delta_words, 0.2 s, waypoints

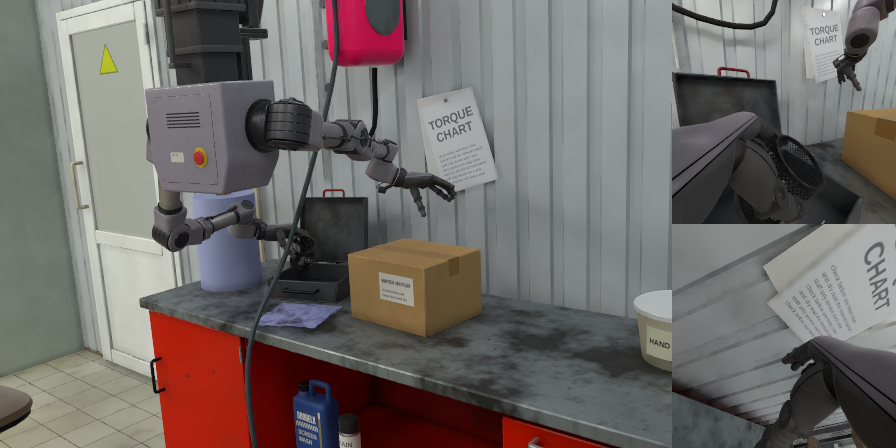R 300 378 2189, 51 79 -33, 81 -32 50, 96, tips 15 -12 123, 26 105 124, 5 106 125, -16 106 122, -40 102 103. L -151 512 2286, 64 70 -30, -68 34 -65, 75, tips 16 -3 125, 25 -96 127, 5 -91 125, -15 -91 122, -37 -92 108. Base. Camera 680, -1 19 98, 100 7 0

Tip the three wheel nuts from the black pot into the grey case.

R right 0 L right 11 down 10 away 26 tipaway 7 ccw 7 close 15t502479499i502502500m500509499r499502500l500500500
